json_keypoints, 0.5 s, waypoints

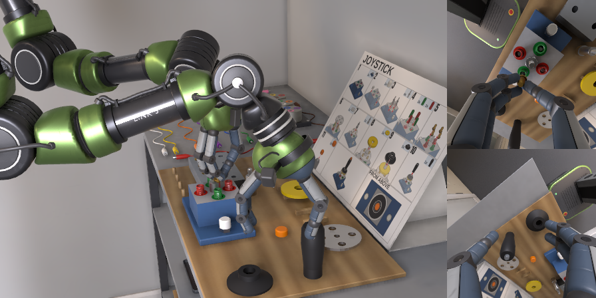R 523 -330 141, -6 3 -100, -87 49 7, 76, tips 0 -47 146, 12 46 147, -12 46 147. L 488 -74 128, -11 -2 -99, 88 47 -10, 2, tips 0 11 144, 12 -11 147, -12 -5 145. Base. Camera 272 -1111 601, 20 91 -37, 97 -23 -6
{"right": {"points": [530.1, -333.7, 260.6, 564.7, -353.6, 137.6, 481.1, -305.9, 144.2], "thumb": [0.0, -47.3, 145.6], "index": [11.5, 46.2, 146.7], "middle": [-11.5, 46.3, 146.5]}, "left": {"points": [500.9, -71.8, 247.6, 497.5, -68.5, 127.2, 478.2, -78.9, 129.4], "thumb": [0.0, 11.2, 144.5], "index": [11.5, -11.0, 146.8], "middle": [-11.5, -4.8, 145.0]}, "base": [0.0, 0.0, 0.000]}

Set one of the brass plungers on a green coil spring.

{"right": {"points": [530.1, -333.7, 260.6, 564.9, -353.8, 137.6, 480.9, -305.8, 144.2], "thumb": [0.0, -47.6, 145.4], "index": [11.5, 46.6, 146.5], "middle": [-11.5, 46.4, 146.5]}, "left": {"points": [504.6, -69.2, 237.4, 496.1, -66.6, 117.3, 478.6, -76.0, 120.0], "thumb": [0.0, 8.2, 143.5], "index": [11.5, -4.9, 143.8], "middle": [-11.5, -4.5, 144.8]}, "base": [0.2, 0.0, 0.000]}
